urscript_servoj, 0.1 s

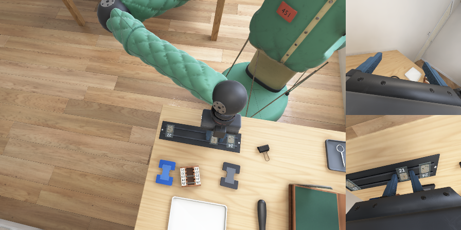R joints 85 29 -82 122 -104 90 -122, 625 59 21, 21 14 -97, -55 83 0, 33. L joints 55 96 -49 130 30 -15 -103, 689 459 247, 93 -35 -7, -34 -92 18, 110. Torso joints 474. Camera 807 92 675, -20 -28 -94, -70 72 -6
servoj([1.4769, 0.5016, -1.4253, 2.1297, -1.8184, 1.5630, -2.1209]) # right
rq_move(178) # right
servoj([0.9679, 1.6823, -0.8639, 2.2648, 0.5270, -0.2691, -1.8000]) # left
rq_move(0) # left
set_torso([0.474])

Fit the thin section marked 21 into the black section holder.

servoj([1.4761, 0.5028, -1.4254, 2.1311, -1.8191, 1.5626, -2.1202]) # right
rq_move(206) # right
